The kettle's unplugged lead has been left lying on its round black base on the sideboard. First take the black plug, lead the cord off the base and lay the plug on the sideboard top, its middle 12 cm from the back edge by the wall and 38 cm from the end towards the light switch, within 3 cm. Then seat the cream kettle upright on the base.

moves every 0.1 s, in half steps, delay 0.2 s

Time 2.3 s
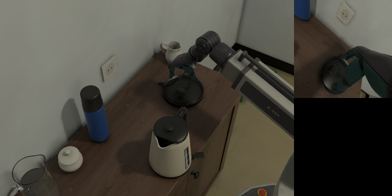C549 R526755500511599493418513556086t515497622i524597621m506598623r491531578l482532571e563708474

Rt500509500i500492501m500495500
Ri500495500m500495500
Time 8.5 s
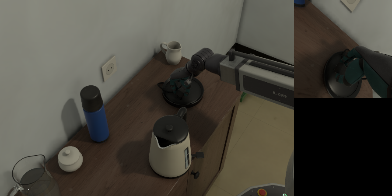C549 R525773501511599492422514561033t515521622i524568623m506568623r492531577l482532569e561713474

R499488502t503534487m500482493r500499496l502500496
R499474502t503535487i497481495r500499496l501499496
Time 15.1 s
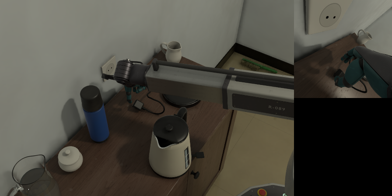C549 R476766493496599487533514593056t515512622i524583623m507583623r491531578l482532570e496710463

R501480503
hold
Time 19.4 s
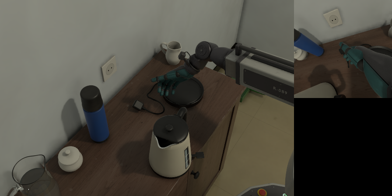C549 R509750475459560431448547572000t565596580i523589610m505592616r486587611l467576596e565706474

R512502503490484534500
R516502501492484535500
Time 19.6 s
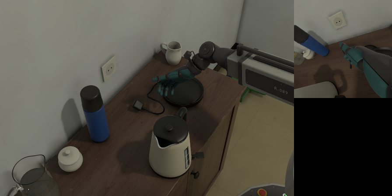C549 R509750475457551425436542565000t565596580i523589610m505592616r486587611l467576596e568710477

R522502499492484535500
R528504494489482533500
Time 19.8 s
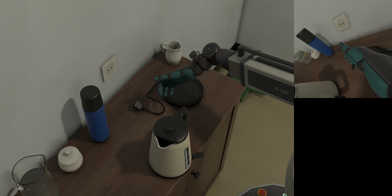C549 R511749475456543421428536559000t565596580i523589610m505592616r486587611l467576596e570715480

R532506487487482532500
R537508478485480531500
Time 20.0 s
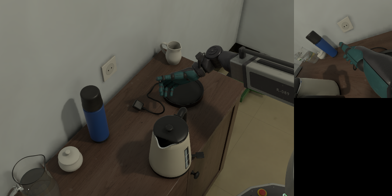C549 R513749474456535417420527554000t565596580i523589610m505592616r486587611l467576596e573720483

R543508473484480530500
R545508469482480529500
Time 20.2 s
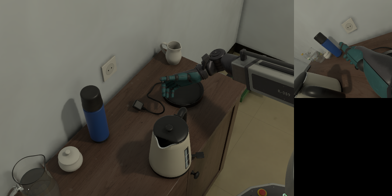C549 R516750473458527413414520548000t565596580i523589610m505592616r486587611l467576596e576726485

R543510468481480526500
R536508473485482521500
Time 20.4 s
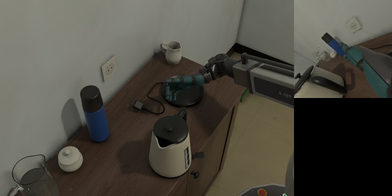C549 R521750470462517409409512540000t565596580i523589610m505592616r486587611l467576596e579732485

R526506481489486514500
R514504490493492507500
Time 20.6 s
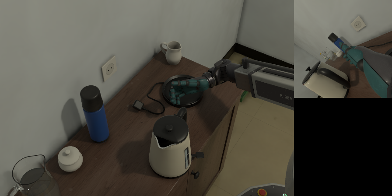C549 R525750467465510407407507535000t565596580i523589610m505592616r486587611l467576596e581738485

R505504496496496502500
hold
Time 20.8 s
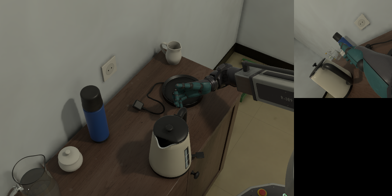C549 R528751464470503405405501530000t565596580i523589610m505592616r486587611l467576596e582741485

R499500502
hold
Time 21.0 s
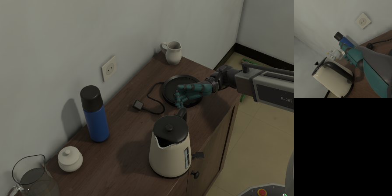C549 R530751463472500404404500528000t565596580i523589610m505592616r486587611l467576596e583743485

R498500496500502500500
R495502485500504500500
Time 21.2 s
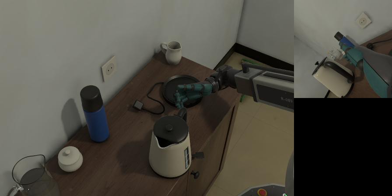C549 R530751463473500404404500527000t565596580i523589610m505592616r486587611l467576596e582743485

R490502468500506500500
R486502451500508500500
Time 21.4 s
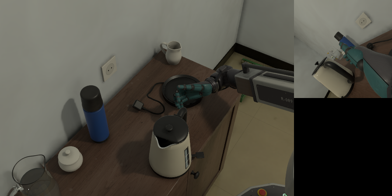C549 R530751463472500404404500528000t565596580i523589610m505592616r486587611l467576596e583743485

R483502444500508500500
R484502447500506500500
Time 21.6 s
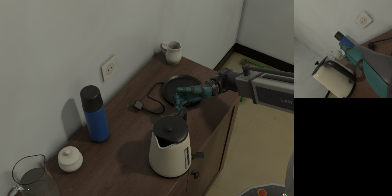C549 R528751458470500405405500530000t565596580i523589610m505592616r486587611l467576596e583743481

R483502452
R483502456
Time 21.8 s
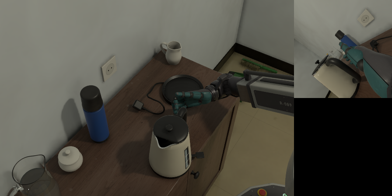C549 R527751452467500406406500533000t565596580i523589610m505592616r486587611l467576596e583742475

R486500465
R489500476
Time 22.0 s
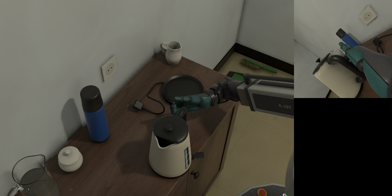C549 R525752447467500406406500533000t565596580i523589610m505592616r486587611l467576596e582742470

R493500489
R498500496
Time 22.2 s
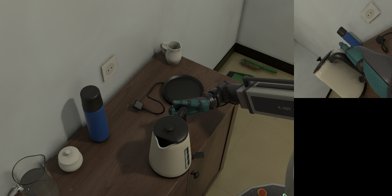C549 R524752443467500406406500533000t565596580i523589610m505592616r486587611l467576596e581742466

hold
hold
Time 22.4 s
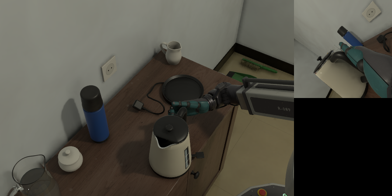C549 R523752442467500406406500533000t565596580i523589610m505592616r486587611l467576596e580742465

hold
Ri500489498m500488498r501489498l501491498
Ri500485497m500484497r501484497l502487497
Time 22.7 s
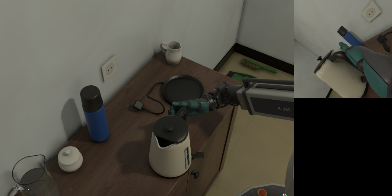C549 R523752442467500406406500533000t565596580i523589610m505592616r486587611l467576596e580742465

Ri499485497m500484496r501484496l502488497
Ri499486495m500485494r501485495l502488496
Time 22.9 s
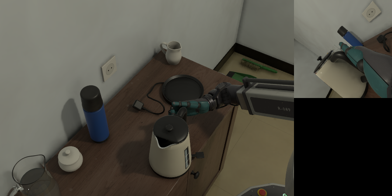C549 R523752442467500406406500533000t565596580i523583609m505585615r487580610l468571595e580742465

Ri499486494m500485493r501486493l502489495
Ri500487493m500486492r501487492l500501500
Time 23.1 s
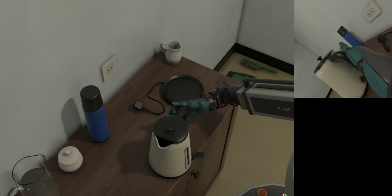C549 R523752442466500406406500534000t565596580i522573607m505575613r487570607l470563593e580742465

Ri500488492m500487491r501488491
Ri500489491m500488490r500488490
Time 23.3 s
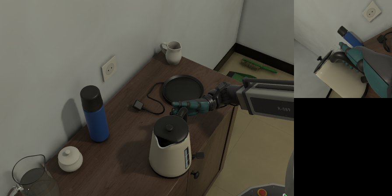C549 R523752442467500406406500533000t565596580i522563603m505565608r488560603l471557591e580742465

Ri499488490m500487489r500488489
Ri499488488m501487487r500488487
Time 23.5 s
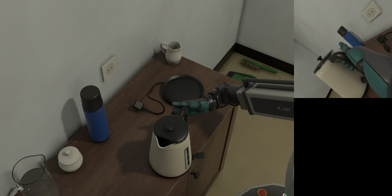C549 R523752442467500406406500533000t565596580i522556597m505557602r489553597l470562592e580742465

Ri500502502m500487486r500494494
Ri501500500m500501500r501500500l500498499
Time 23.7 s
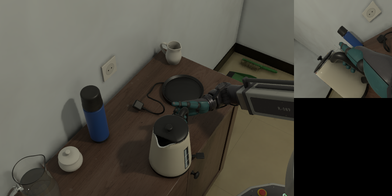C549 R523752442467500406406500533000t565596580i521549592m505549595r488545590l470562593e580742465

Rt499500500i500499499m500500499r500500499l500497499
Ri500498497m500499498l500497499
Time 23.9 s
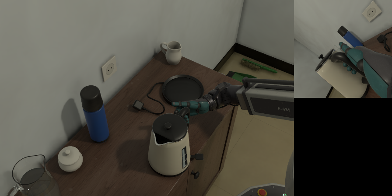C549 R523752442467500406406500533000t565596580i521546589m505542588r489541586l470563593e580742465

Ri500498496m500498496r500498497l500496498
Rt498501499i500497495m500498495r500498496l501496498
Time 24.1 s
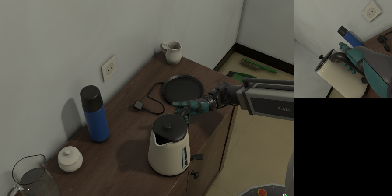C549 R523752442467500406406500533000t564596580i522547590m505543589r489542587l470560592e580742465

Rt497502499i500497495m500498495r500498496l501496498
Rt496502499i500497494m500498494r500498495l501497498
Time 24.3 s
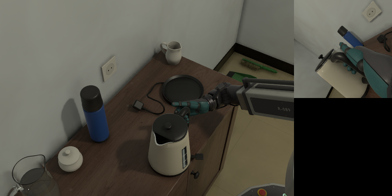C549 R523752442467500406406500533000t564596580i522546588m505542587r489541586l470558591e580742465

R500496504498502499500t496502499i500497494m500498493r500498495l500497498
R500490504497502501500t499500500i500497494r500498495
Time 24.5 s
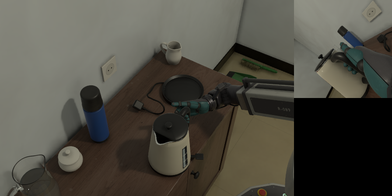C549 R523752442467500406406500533000t562597579i522544586m505541584r489540584l471556590e580742465

R501480506493500503500t503498501i500498494m500498493r500498495l500498498
R501466506490500505500t505497501i500498494m500498493r500498495l500498498
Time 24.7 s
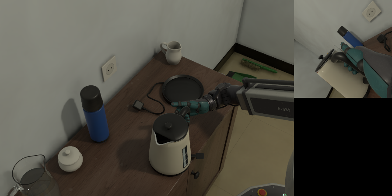C549 R523751442466499406406500534000t559598579i522543584m505540582r489539582l471554588e580742464

R501458503486500508500i500498494m500499493r500498495l500498498
R499454502486500508500i500498494m500499494r500499495l500498498
